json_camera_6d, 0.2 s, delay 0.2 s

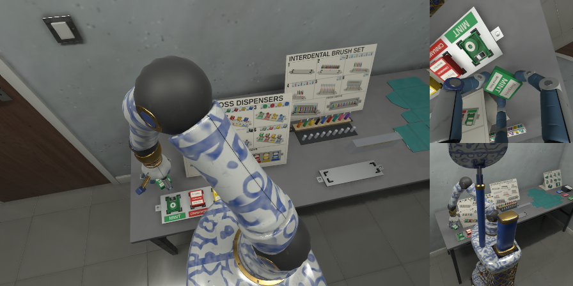R -190 132 771, -1 54 84, -64 -65 41, 50, tips 0 -31 146, 30 18 146, -29 17 146. Base. Head -10 57. Camera 798, 0 -55 -83
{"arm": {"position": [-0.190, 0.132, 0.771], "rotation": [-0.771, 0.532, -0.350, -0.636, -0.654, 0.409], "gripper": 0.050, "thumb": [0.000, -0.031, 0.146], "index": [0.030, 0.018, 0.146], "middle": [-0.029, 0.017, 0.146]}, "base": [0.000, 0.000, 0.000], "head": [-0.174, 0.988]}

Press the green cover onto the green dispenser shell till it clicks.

{"arm": {"position": [-0.163, 0.192, 0.749], "rotation": [-0.970, 0.196, -0.142, -0.242, -0.813, 0.529], "gripper": 0.035, "thumb": [0.000, -0.023, 0.144], "index": [0.018, 0.012, 0.143], "middle": [-0.018, 0.011, 0.143]}, "base": [0.000, 0.000, 0.000], "head": [-0.174, 0.987]}
